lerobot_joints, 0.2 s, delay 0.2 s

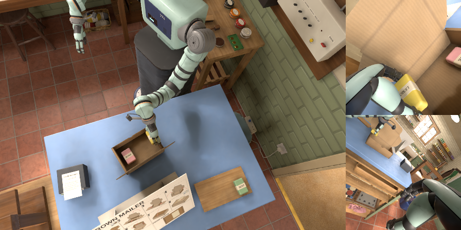R joints 20 63 -12 130 90 -74 25, 409 -214 1032, 12 12 -99, 69 70 17, 52, tips 13 7 105, 18 72 106, 3 72 105. L joints 29 2 16 110 19 -149 108, 445 369 963, -1 0 -100, -20 -98 0, 68, tips 12 1 105, 18 -80 106, 4 -80 105. Torso joints 307. Base. Camera 629 587 2031, -29 -20 -93, -73 68 8
{"right_j1.pos": 20.4, "right_j2.pos": 63.4, "right_j3.pos": -12.1, "right_j4.pos": 129.9, "right_j5.pos": 90.4, "right_j6.pos": -74.0, "right_j7.pos": 25.2, "right_grip.pos": 65, "right_thumb_x.pos": 12.7, "right_thumb_y.pos": 7.2, "right_thumb_z.pos": 104.7, "right_index_x.pos": 17.6, "right_index_y.pos": 71.7, "right_index_z.pos": 105.7, "right_middle_x.pos": 3.1, "right_middle_y.pos": 72.2, "right_middle_z.pos": 105.2, "left_j1.pos": 29.1, "left_j2.pos": 1.5, "left_j3.pos": 15.7, "left_j4.pos": 109.7, "left_j5.pos": 18.6, "left_j6.pos": -149.3, "left_j7.pos": 108.2, "left_grip.pos": 84, "left_thumb_x.pos": 12.0, "left_thumb_y.pos": 1.0, "left_thumb_z.pos": 105.0, "left_index_x.pos": 18.5, "left_index_y.pos": -79.5, "left_index_z.pos": 106.4, "left_middle_x.pos": 3.8, "left_middle_y.pos": -79.6, "left_middle_z.pos": 105.3, "t1.pos": 307.4, "forward.pos": 0.0, "left.pos": 0.0, "turn_left.pos": 0.0}

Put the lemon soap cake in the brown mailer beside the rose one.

{"right_j1.pos": 20.2, "right_j2.pos": 63.5, "right_j3.pos": -11.9, "right_j4.pos": 130.2, "right_j5.pos": 90.4, "right_j6.pos": -74.0, "right_j7.pos": 25.3, "right_grip.pos": 65, "right_thumb_x.pos": 12.8, "right_thumb_y.pos": 6.9, "right_thumb_z.pos": 104.7, "right_index_x.pos": 17.5, "right_index_y.pos": 71.4, "right_index_z.pos": 105.7, "right_middle_x.pos": 3.1, "right_middle_y.pos": 71.9, "right_middle_z.pos": 105.2, "left_j1.pos": 38.5, "left_j2.pos": 7.0, "left_j3.pos": 12.1, "left_j4.pos": 86.5, "left_j5.pos": 16.5, "left_j6.pos": -138.1, "left_j7.pos": 115.1, "left_grip.pos": 66, "left_thumb_x.pos": 13.1, "left_thumb_y.pos": -15.0, "left_thumb_z.pos": 106.0, "left_index_x.pos": 18.4, "left_index_y.pos": -71.9, "left_index_z.pos": 107.3, "left_middle_x.pos": 3.8, "left_middle_y.pos": -72.4, "left_middle_z.pos": 105.2, "t1.pos": 307.3, "forward.pos": -0.1, "left.pos": 0.1, "turn_left.pos": 0.0}
